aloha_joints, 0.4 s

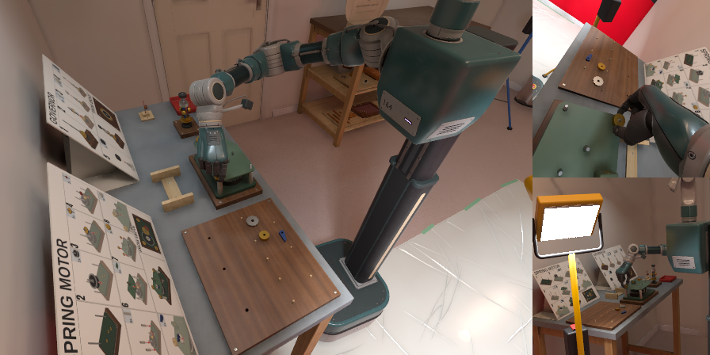R joints 56 49 -61 95 92 -67 -46, 526 -121 94, 1 -3 -100, 15 99 -3, 11, tips 11 28 124, 16 62 125, 7 45 62, -10 43 56, -22 42 51. Torso joints 769. Base. Camera 659 470 671, -30 -65 -70, -93 36 7
[0.974, 0.848, -1.062, 1.657, 1.608, -1.171, -0.804, 0.11, 0.011, 0.028, 0.124, 0.016, 0.062, 0.125, 0.007, 0.045, 0.062, -0.010, 0.043, 0.056, -0.022, 0.042, 0.051, 0.769, 0.000, 0.000, 0.000]

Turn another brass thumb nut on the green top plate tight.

[0.963, 0.864, -1.060, 1.690, 1.566, -1.131, -0.702, 0.00, 0.025, 0.073, 0.100, 0.024, 0.022, 0.101, 0.007, 0.045, 0.063, -0.010, 0.043, 0.056, -0.021, 0.041, 0.051, 0.769, 0.000, 0.000, 0.000]
